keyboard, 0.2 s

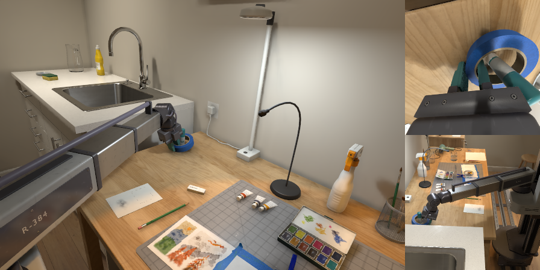R -104 477 946, 20 96 20, 68 -29 67, 21. Camera 502, 2 40 92, 100 -5 0

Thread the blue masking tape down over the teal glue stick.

> r1 z15
